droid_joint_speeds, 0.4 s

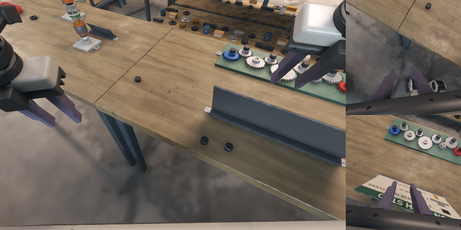R joints 127 60 -106 128 -88 89 83, 425 -262 1046, 37 -11 -92, -29 -96 0, 40. L joints 111 64 -97 132 94 -91 -102, 369 250 983, 17 3 -98, 17 -98 0, 48. Torso joints 343. Base. Camera 143 -1 1302, 59 -1 -81, -1 -100 0

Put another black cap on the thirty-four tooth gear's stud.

[-0.05, -0.54, 0.16, 0.28, 0.22, -0.02, 0.87, 0.68, 0.00, -0.01, 0.00, 0.00, 0.00, 0.00, 0.00, 0.62, -0.001, 0.000, 0.000, 0.000]
